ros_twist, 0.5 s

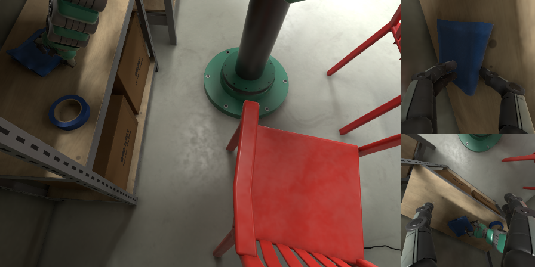R 533 0 911, 0 0 -100, -30 95 0, 126, tips 0 -75 146, 12 74 147, -12 74 147. L 853 93 635, 50 -50 -71, -50 50 -71, 41, tips 0 29 145, 12 -29 147, -12 -29 147. Camera 567 764 1226, -13 -38 -91, -95 31 1

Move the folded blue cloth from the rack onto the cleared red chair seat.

right_twist: {linear: {x: 0.000, y: 0.000, z: 0.000}, angular: {x: 0.00, y: 0.00, z: 0.00}}
right_gripper: {position: 0.126}
right_thumb: {thumb_x: 0.000, thumb_y: 0.000, thumb_z: 0.000}
right_index: {index_x: 0.000, index_y: 0.000, index_z: 0.000}
right_middle: {middle_x: 0.000, middle_y: 0.000, middle_z: 0.000}
left_twist: {linear: {x: 0.007, y: -0.008, z: -0.011}, angular: {x: 0.00, y: 0.00, z: 0.00}}
left_gripper: {position: 0.022}
left_thumb: {thumb_x: 0.000, thumb_y: -0.014, thumb_z: 0.000}
left_index: {index_x: 0.000, index_y: 0.014, index_z: 0.000}
left_middle: {middle_x: 0.000, middle_y: 0.018, middle_z: 0.000}
